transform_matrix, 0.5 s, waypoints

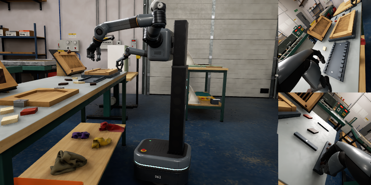R 593 -496 885, 0 0 -100, 98 19 0, 8, tips 16 32 124, 25 59 125, 6 54 125, -13 40 67. L 400 478 995, 0 0 -100, -87 50 0, 26, tips 17 -17 108, 27 -75 109, 6 -43 74, -13 -41 66. Base. Camera -316 1897 1051, 27 -95 -17, -96 -28 2
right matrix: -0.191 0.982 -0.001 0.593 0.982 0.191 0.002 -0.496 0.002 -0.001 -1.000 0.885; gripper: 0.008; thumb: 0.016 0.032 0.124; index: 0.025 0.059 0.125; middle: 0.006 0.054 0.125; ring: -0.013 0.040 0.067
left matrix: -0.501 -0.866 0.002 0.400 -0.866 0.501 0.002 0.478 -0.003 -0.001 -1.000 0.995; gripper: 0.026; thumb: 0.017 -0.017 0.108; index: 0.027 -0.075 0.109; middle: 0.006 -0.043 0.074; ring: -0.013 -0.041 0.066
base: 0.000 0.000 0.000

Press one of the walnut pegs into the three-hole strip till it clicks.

right matrix: -0.191 0.982 -0.001 0.594 0.982 0.191 0.003 -0.496 0.003 0.000 -1.000 0.903; gripper: 0.000; thumb: 0.018 0.048 0.120; index: 0.024 0.050 0.122; middle: 0.006 0.052 0.123; ring: -0.013 0.040 0.061
